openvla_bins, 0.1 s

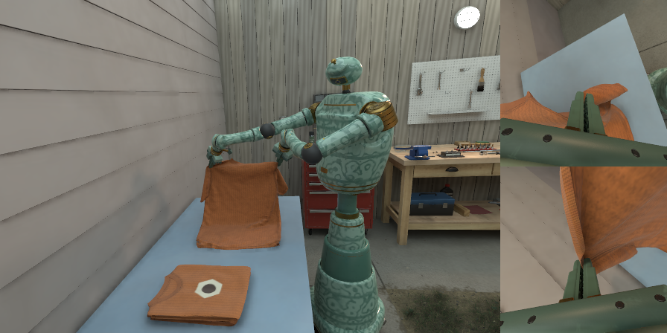R -241 -7 1604, -35 63 69, 45 76 -47, 2. L 168 -17 1543, -17 68 71, 71 59 -39, 3. Base. Camera 723, -7 -96 -25

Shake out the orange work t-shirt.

129 138 131 128 128 128 0 129 138 130 128 128 128 0 128 128 128
